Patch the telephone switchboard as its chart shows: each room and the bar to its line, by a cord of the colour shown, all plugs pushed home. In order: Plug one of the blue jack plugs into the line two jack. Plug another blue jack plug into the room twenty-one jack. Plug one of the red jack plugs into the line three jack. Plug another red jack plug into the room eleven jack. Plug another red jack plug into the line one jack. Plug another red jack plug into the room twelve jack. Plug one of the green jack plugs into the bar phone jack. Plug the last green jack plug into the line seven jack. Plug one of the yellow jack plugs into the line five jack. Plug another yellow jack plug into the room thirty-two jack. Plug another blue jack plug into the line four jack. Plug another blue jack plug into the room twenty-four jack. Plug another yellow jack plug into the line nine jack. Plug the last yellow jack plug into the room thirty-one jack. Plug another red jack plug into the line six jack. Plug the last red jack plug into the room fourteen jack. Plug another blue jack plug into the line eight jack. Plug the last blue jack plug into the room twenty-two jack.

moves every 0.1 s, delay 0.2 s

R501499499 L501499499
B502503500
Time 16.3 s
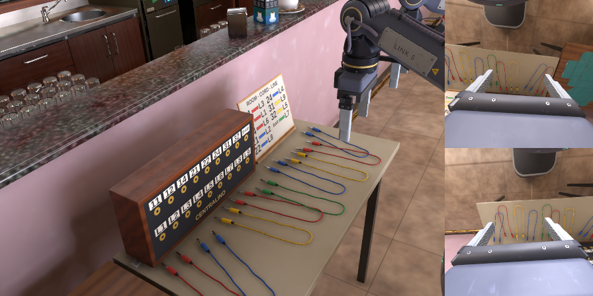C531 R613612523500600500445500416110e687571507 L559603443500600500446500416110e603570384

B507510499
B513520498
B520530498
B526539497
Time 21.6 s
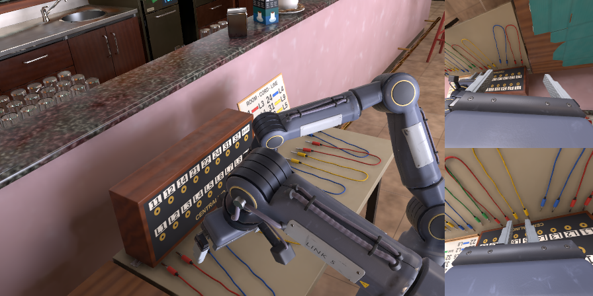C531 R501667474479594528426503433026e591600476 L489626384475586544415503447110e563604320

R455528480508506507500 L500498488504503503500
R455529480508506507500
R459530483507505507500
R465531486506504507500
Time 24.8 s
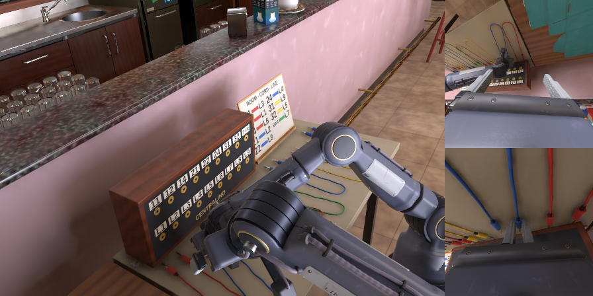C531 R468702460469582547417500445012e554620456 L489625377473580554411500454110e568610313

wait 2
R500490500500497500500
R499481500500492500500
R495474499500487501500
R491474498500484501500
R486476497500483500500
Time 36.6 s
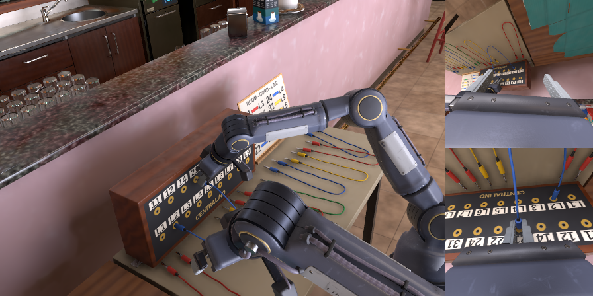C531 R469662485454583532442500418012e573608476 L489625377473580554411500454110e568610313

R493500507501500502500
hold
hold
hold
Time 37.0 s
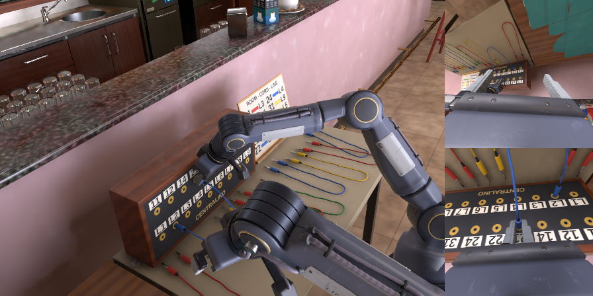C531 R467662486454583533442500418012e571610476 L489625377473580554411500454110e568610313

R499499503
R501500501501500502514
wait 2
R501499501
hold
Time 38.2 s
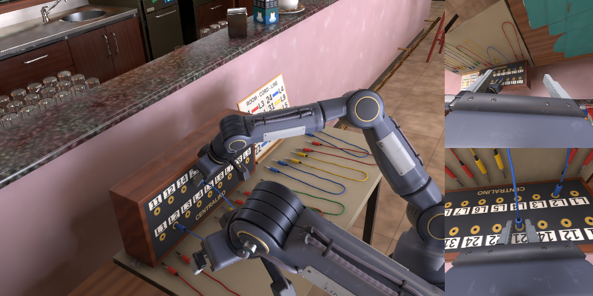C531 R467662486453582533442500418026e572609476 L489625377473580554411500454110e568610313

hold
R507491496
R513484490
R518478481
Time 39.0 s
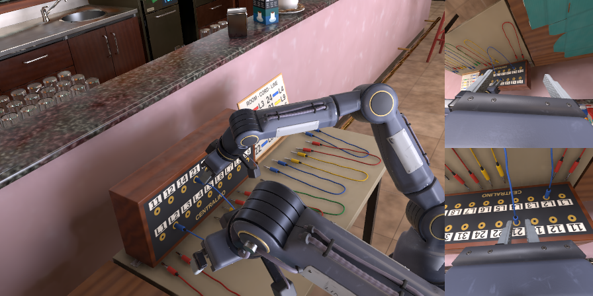C531 R474654477452581534442500419026e578604473 L489625377473580554411500454110e568610313

R476522460504503504500
R475532465504504504500
R478537470504504505500
R481542472504504505500
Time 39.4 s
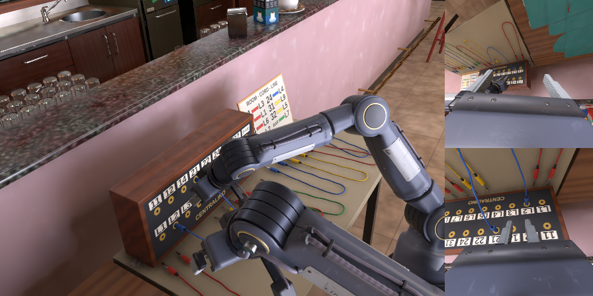C531 R466661459450576541437501422026e570606463 L489625377473580553411500454110e568610313

R485544478503503505500
R491546487503503504500
R497547495503502503500
R500538499502501502500
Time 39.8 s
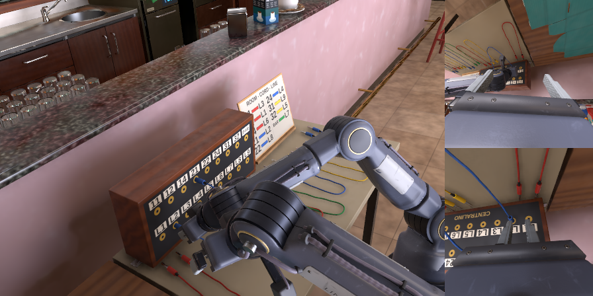C531 R458679448447571548433500426026e559614451 L489625377473580553411500454110e568610313

R501527500500501502500e492509498
R501513500
R502504500500500500500
hold
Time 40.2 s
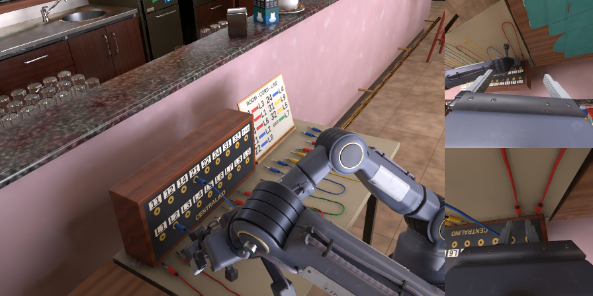C531 R458693448447568550431499428026e554619447 L489625377473580554411500454110e568610313

R501498500
hold
hold
hold
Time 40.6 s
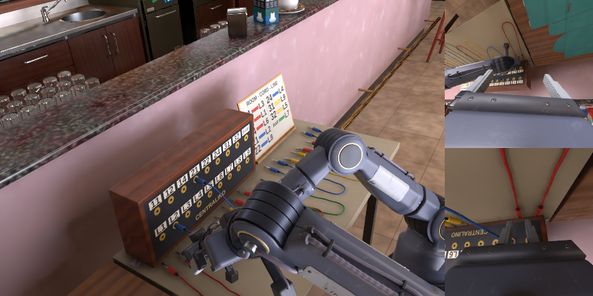C531 R458694448447568550431500427026e554620447 L489625377473580554411500454110e568610313

hold
R500505502500501500500
R498510504500502500500
R497513504
R498513503499501500500
R499512502
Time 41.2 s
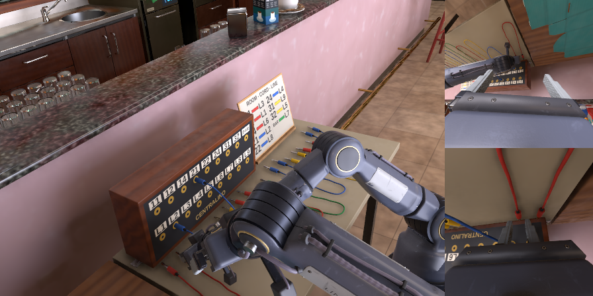C531 R457696449448568551430500429026e552621446 L489625377473580554411500454110e568610313

R500509502
R501506501
hold
R501499500
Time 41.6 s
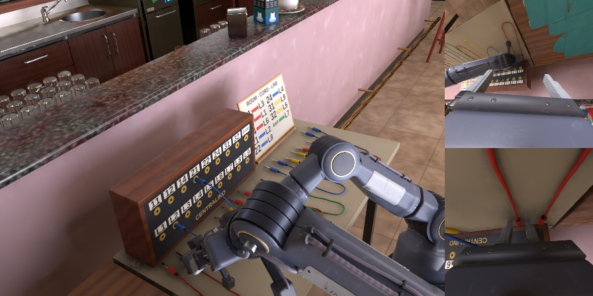C531 R456701449448569551430500429026e550624446 L489625377473580554411500454110e568610313

R501498500500500501474
hold
R501499500
hold
hold
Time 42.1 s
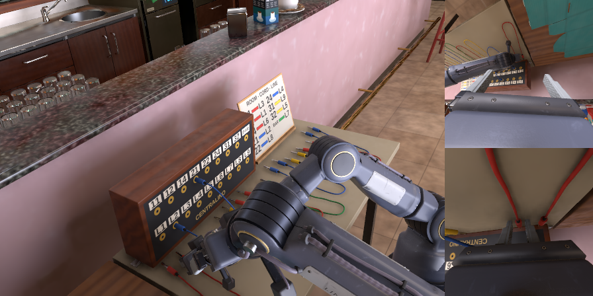C531 R456702449448568551430499429026e550624446 L489625377473580554411500454110e568610313

hold
hold
hold
R502489499
R503477498500499500500
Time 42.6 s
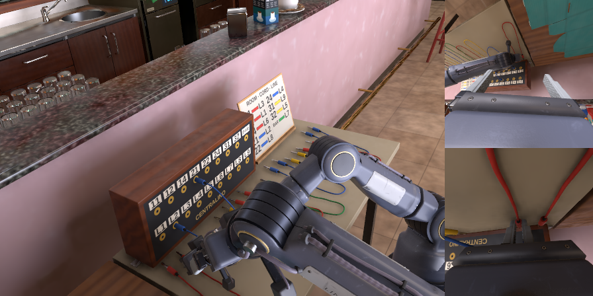C531 R456702449448568551430499429012e550624446 L489625377473580554411500454110e568610313

R505463497500497500500
R506454498500496500500
R508448501500495500500
R509447507500494500500
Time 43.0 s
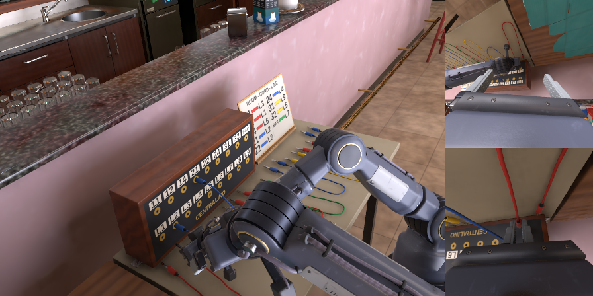C531 R457691449446568550432499427012e554620447 L489625377473580554411500454110e568610313

R512450517500494500500
R515454526500495500500e527481526
R517457532500496500500
R517463532500496500500
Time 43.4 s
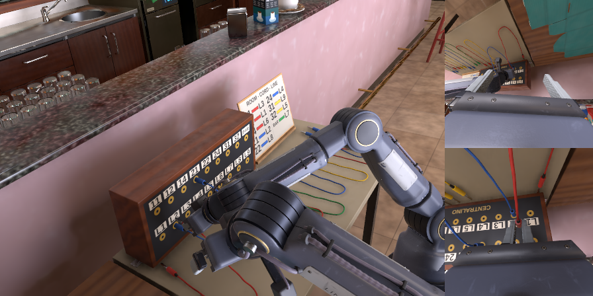C531 R461670453442568545438499422012e564610453 L489625377473580554411501454110e568610313

R515486527500496500500
R512513521
R508533513
R505540508
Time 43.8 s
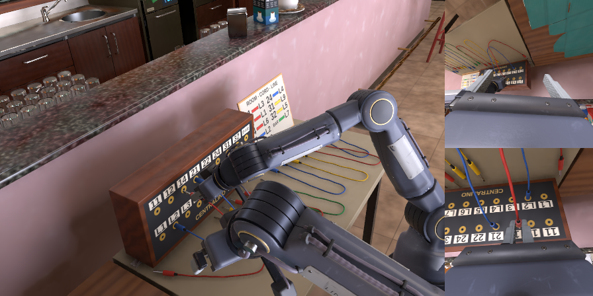C531 R467660465440568542443499418012e574604464 L489625377473580554411500454110e568610313

R504541505
R503537504
R502531503
R500522502
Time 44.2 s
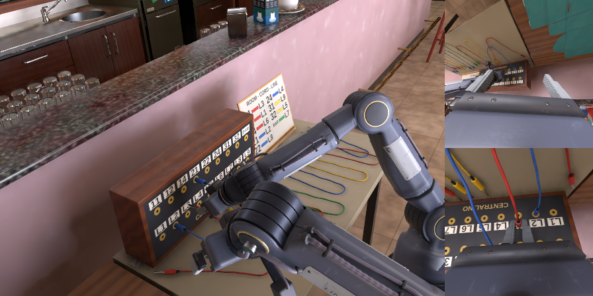C531 R468677469440568542442500418012e573605465 L489625377473580554411500454110e568610313

R500512502
hold
hold
hold
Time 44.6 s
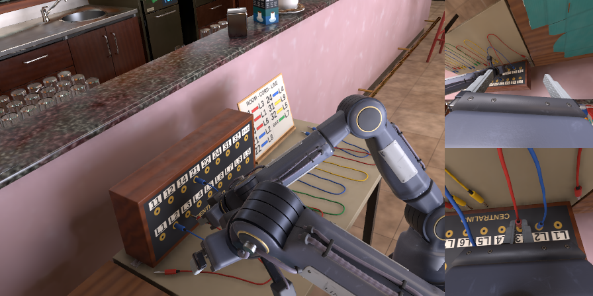C531 R468685470440568542443499418012e569607464 L489625377473580554411500454110e568610313

hold
R500499500500498500500
R499498500500496500500
R498498501500496501500
R497499502500497501500
R497499503
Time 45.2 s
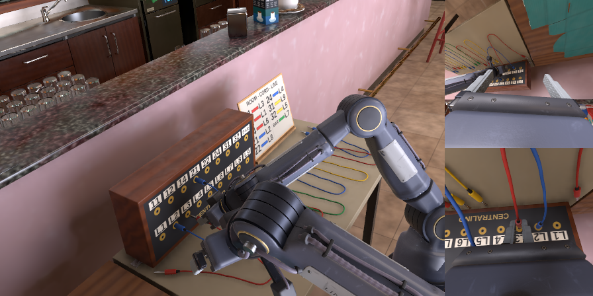C531 R467684470439568540445500416012e570607465 L489625377473580554411500454110e568610313

R496499503
R496499504
R496499505
R494499506
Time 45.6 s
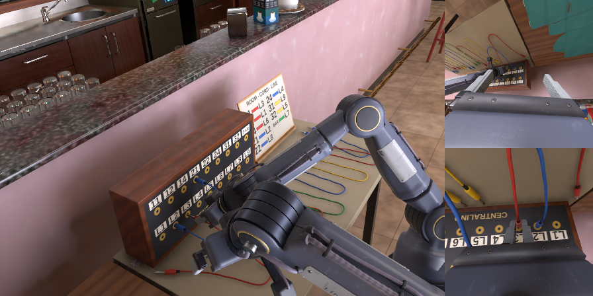C531 R466684470438568539447499415012e569608466 L489625377473580554411500454110e568610313

R492499508
R490500509501500501500
R488500511
R500500502500500501500
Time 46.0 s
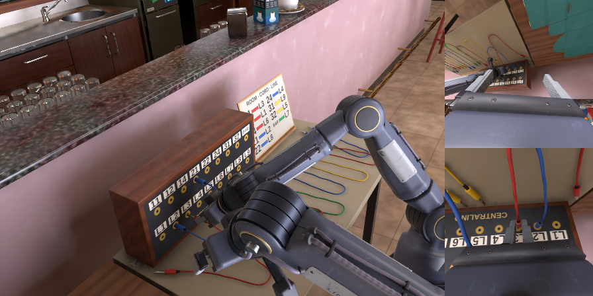C531 R466684470439569538447500415012e569608466 L489625377473580554411500454110e568610313

R500499501501499502500
hold
hold
hold
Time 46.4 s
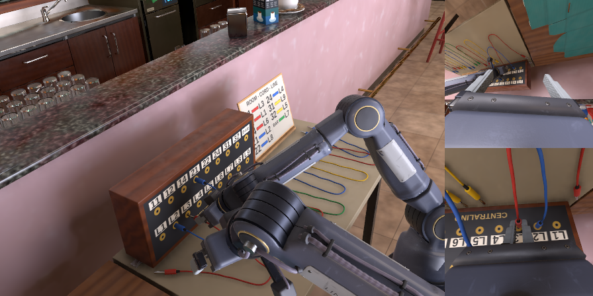C531 R465685470438569539447500415011e569608466 L489625377473580554411500454110e568610313

hold
R502499500501500501500
R505499498
R507499497500500501500
R506499497
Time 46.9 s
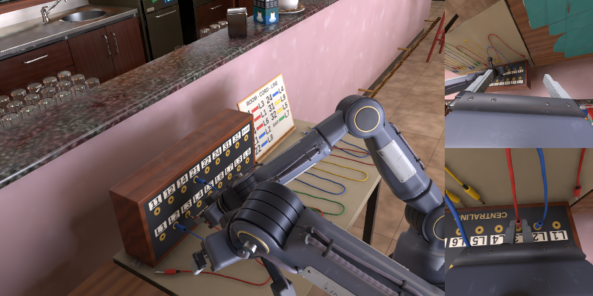C531 R466685470438568539447500415012e569608465 L489625377473580554411500454110e568610313

R504499498
hold
hold
hold
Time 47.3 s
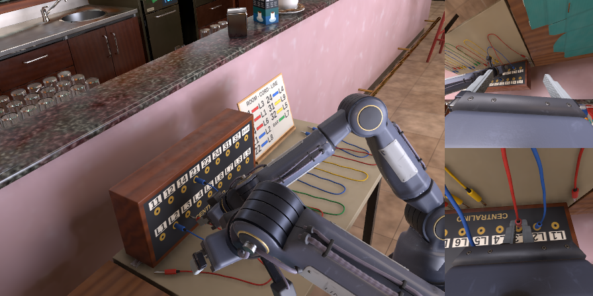C531 R467685469438568539447500415012e570607465 L489625377473580554411500454110e568610313

hold
R501499501500501500500
R501499503500503500500
R500499504500503500500
R499500504500502500500
R498500504
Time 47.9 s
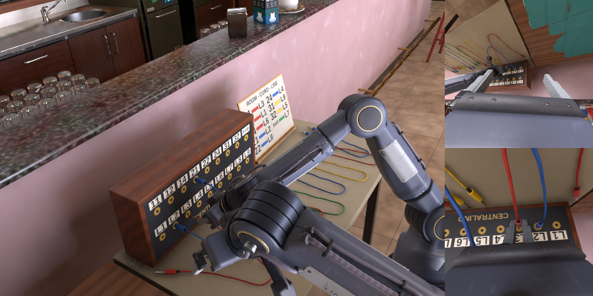C531 R467684470439568540445500417012e570607465 L489625377473580554411500454110e568610313

R497499504
R496498504
R496499504
R497499504
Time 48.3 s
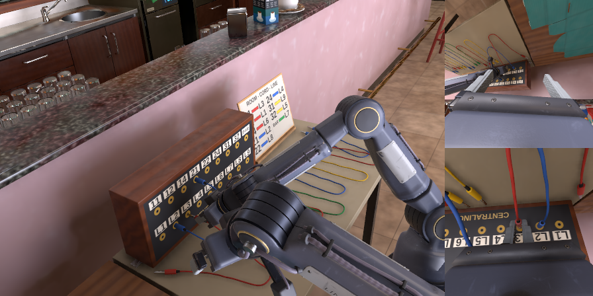C531 R466685471439568541444500417012e569608465 L489625377473580554411500454110e568610313

R497499504
R496499504
R496499504
R495499505
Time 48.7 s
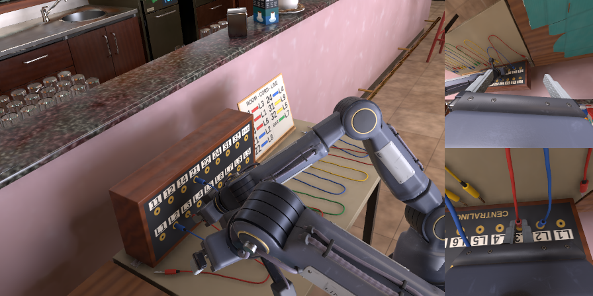C531 R464685473439568541444500417012e567609465 L489625377473580554411500454110e568610313

R495499505
R495499505
R494499506
R493499507
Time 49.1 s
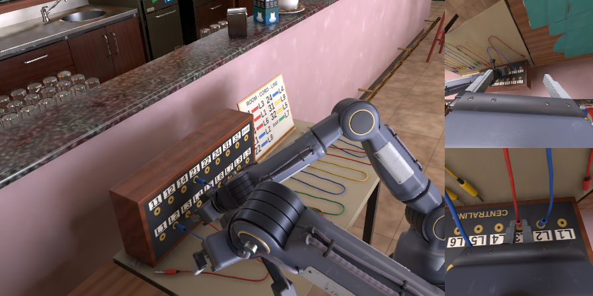C531 R462685473440569541444500417012e566610466 L489625377473580554411500454110e568610313

R492500508
R491500509
R493499508
hold
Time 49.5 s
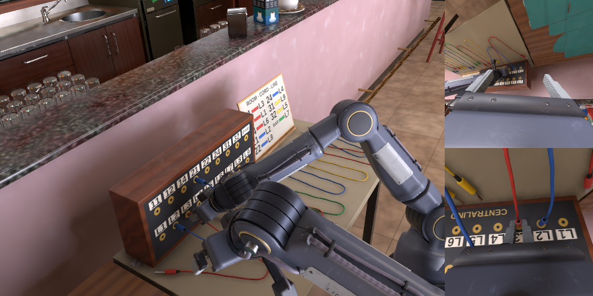C531 R461685474440569541444500417012e565611466 L489625377473580554411500454110e568610313

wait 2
R500499502
R501499501500500501514
hold
R502499501
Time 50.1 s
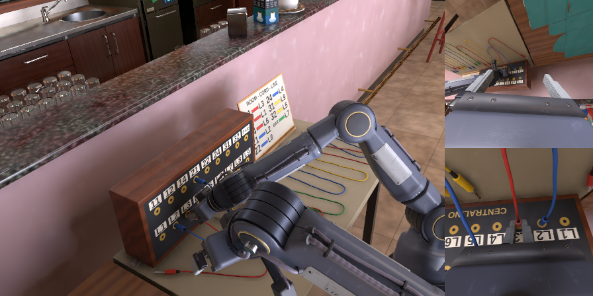C531 R460685475440568541444500417012e565612466 L489625377473580554411500454110e568610313

hold
hold
hold
hold
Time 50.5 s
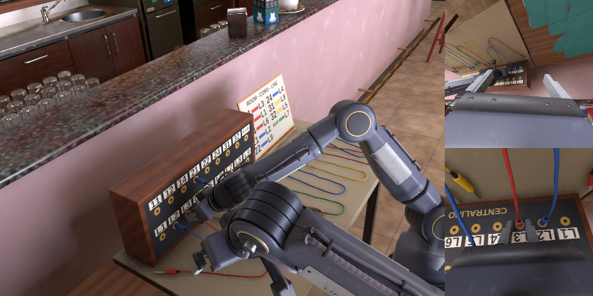C531 R460685475439568541444499417026e565611466 L489625377473580554411500454110e568610313

hold
R507495495
R514490490500499500504
R520484485
R522479483500498499500
R517469484499496498500
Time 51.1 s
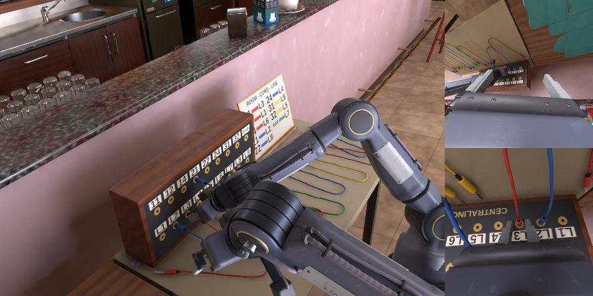C531 R462683473439568541444499417026e567609466 L489625377473580554411501454110e568610313

R510461487499494498500
R500458486499491497500
R493463481498489496500
R484486475498489496500
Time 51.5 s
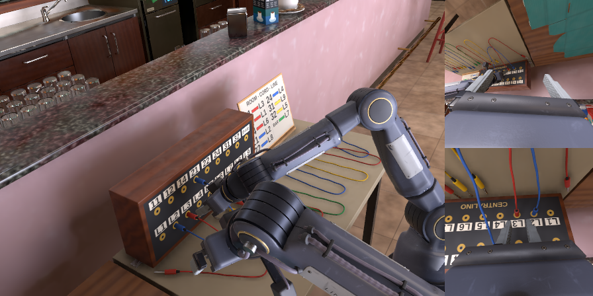C531 R469671467438569537449500414030e576603467 L489625377473580554411501454110e568610313

R477513471498489496500
R473531468498489496500
R475534471499491497500e468522496
R476535471499491498500
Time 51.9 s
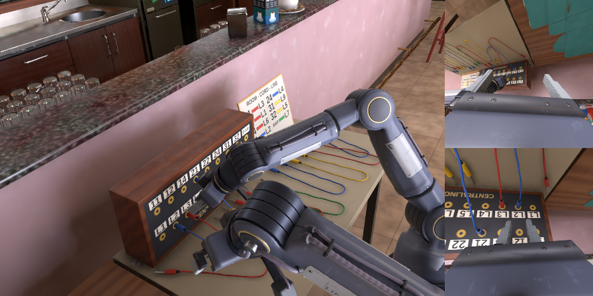C531 R463665457438574525463501407030e572606467 L489625377473580554411500454110e568610313

R477536473499491498500
R480537478498493498500
R484536482499494498500
R490530490499496499500
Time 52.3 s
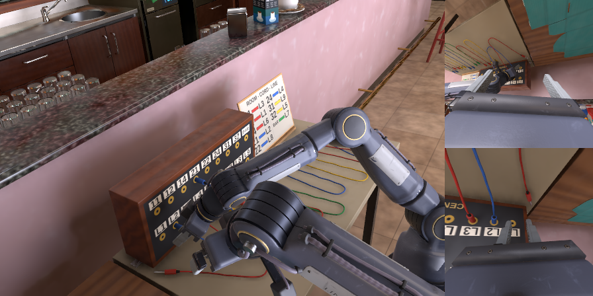C531 R453680444439577516476501403030e559616464 L489625377473580553411500454110e568610313

R496522495
R500510500
R501503500
hold
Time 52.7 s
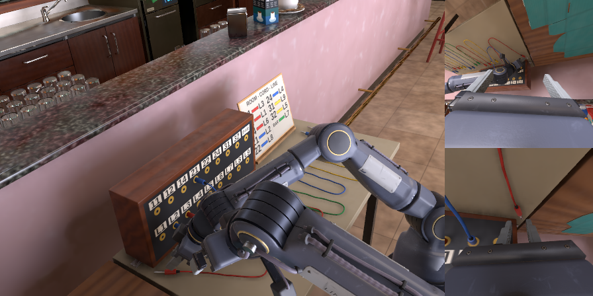C531 R448693439440579511482500402030e552623462 L489625377473580553411500454110e568610313

hold
hold
R499504501500499500500
R497510501
R497513501
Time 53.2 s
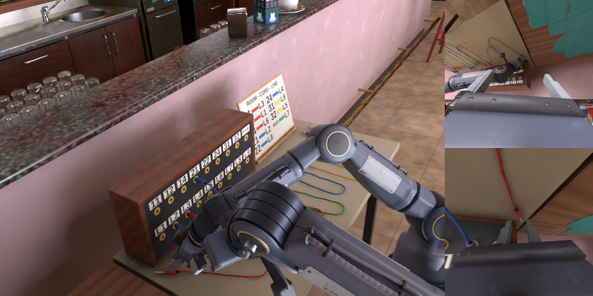C531 R448694439439579511482500402030e552623462 L489625377473580554411500454110e568610313

R498512501
R499511501
R500509501
R500505500
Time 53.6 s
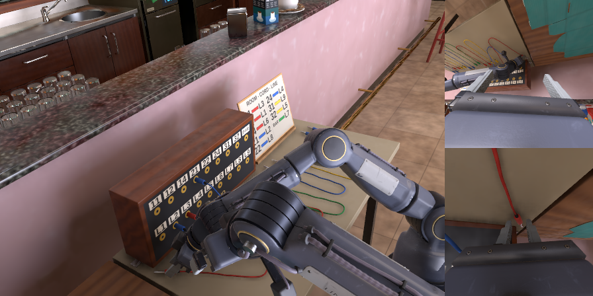C531 R446700439439579511482500402030e550626461 L489625377473580554411500454110e568610313

R501501500
R501499500
R501499500500500500470
R501499500
hold
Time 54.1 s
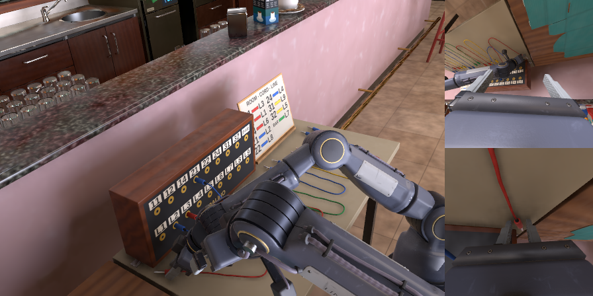C531 R446702439439579511482500402030e549627461 L489625377473580554411500454110e568610313

hold
hold
hold
hold
hold
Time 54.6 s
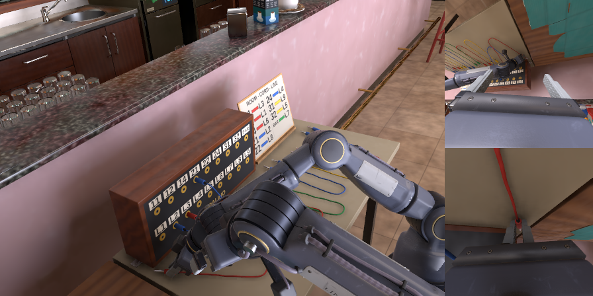C531 R446702439439579511482500402012e549627461 L489625377473580554411500454110e568610313

hold
R504490498500502500500
R508478497500505500500
R511462498500509500500
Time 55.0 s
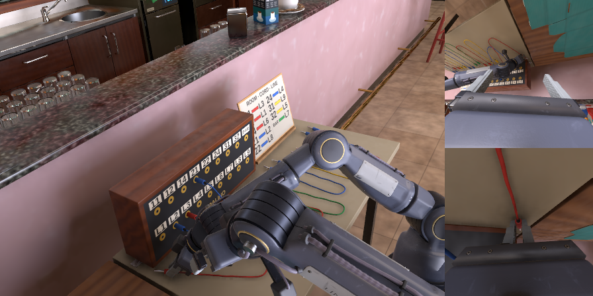C531 R446702439440579511482500402012e549627461 L489625377473580554411500454110e568610313

R513451502500513500500
R513445507500516500500e513483491
R512445511501517500500e510488491
R510446514500518500500
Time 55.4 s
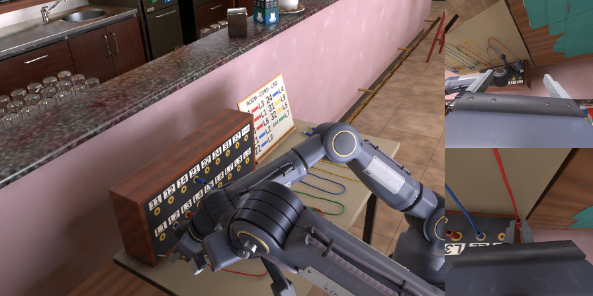C531 R450685439442579519468500405012e554620458 L489625377473580554411500454110e568610313

R508453514500516500500
R501467514500512500500
R495482513501507500500
R495495509501503500500
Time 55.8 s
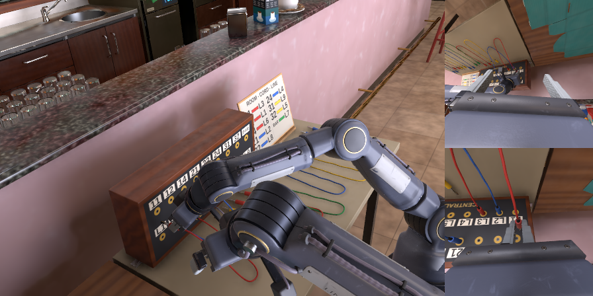C531 R453665445448579533447500415012e557616454 L489625377473580554411500454110e568610313

hold
hold
hold
hold
hold
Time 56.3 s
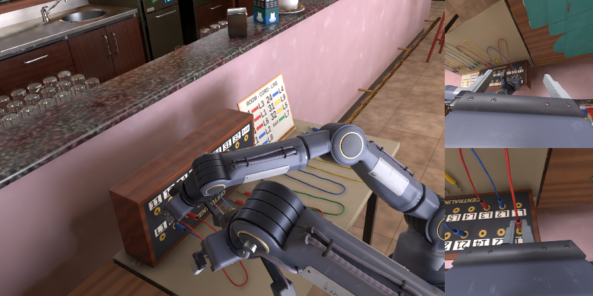C531 R451662448450579535443500418012e555618452 L489625377473580554411500454110e568610313

R500499501501500501500
R499498502
R498499503
R497499504
R496499504
R496499504
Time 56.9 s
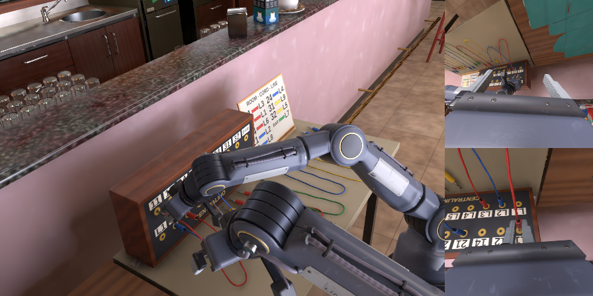C531 R451662448449578536443501418012e555618452 L489625377473580554411500454110e568610313

R496499503
R497499503
R497499503
R495499504
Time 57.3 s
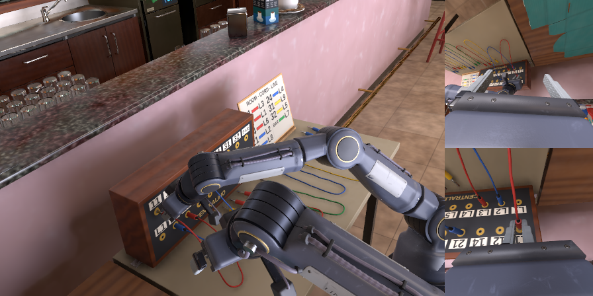C531 R449662450449578536443501418012e553620452 L489625377473580554411500454110e568610313

R494499505
R494499505
R495499505
R493499506
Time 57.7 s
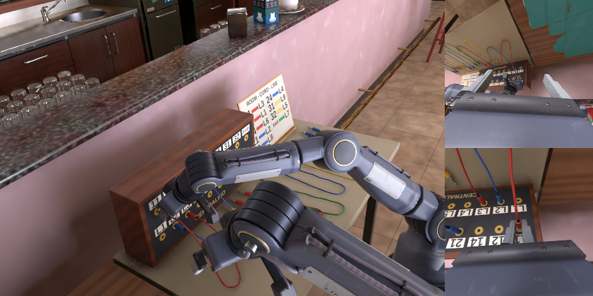C531 R447662451450578536443501418012e552622451 L489625377473580554411500454110e568610313

R491499508
R490499509
R489499510
R500500501500500501500
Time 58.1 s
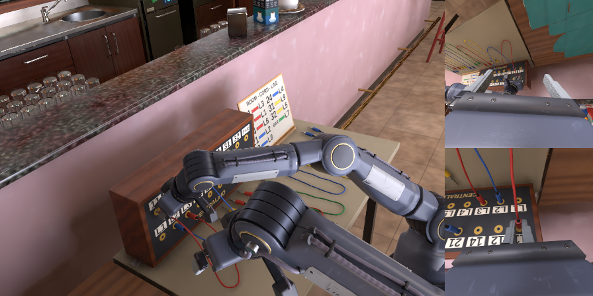C531 R446662451451579536443501418012e550624451 L489625377473580554411500454110e568610313

R501500501500500502500
R502499500
hold
hold
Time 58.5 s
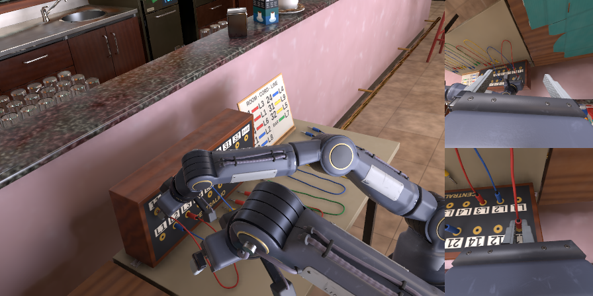C531 R446662452450579536443501418012e550624451 L488625377473580554411501454110e568610313

hold
R501499501501500501500
R500498502501500502500
R498498503
R496498504
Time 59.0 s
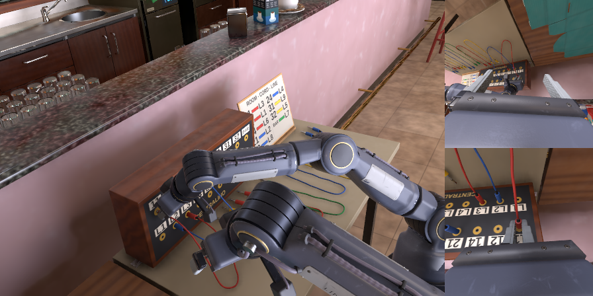C531 R446662452450579536443501418012e551623451 L489625377473580554411500454110e568610313

R495498505501500502500
R494498506
R494498506
R494498506501499503500
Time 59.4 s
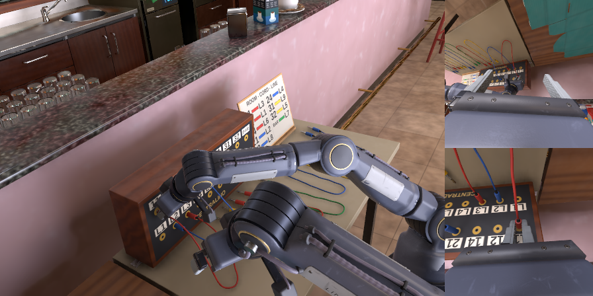C531 R445662452450579536443501418012e550624451 L489625377473580554411500454110e568610313

R494498506
hold
hold
hold
